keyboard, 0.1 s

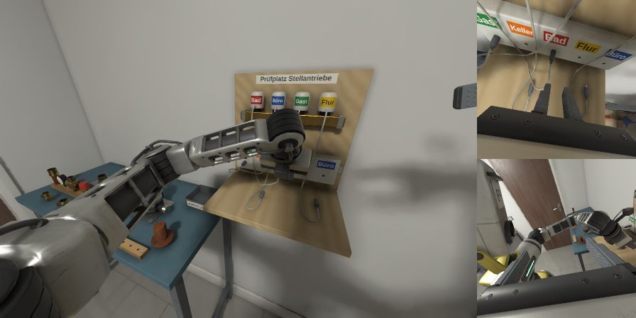R 200 -2 100, -93 25 26, 30 13 94, 110. L 135 235 408, 24 78 57, 92 0 -38, 23. Base. Camera 341, 0 41 91, 100 0 0

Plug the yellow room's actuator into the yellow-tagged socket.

L> d18 f3 s10 q1
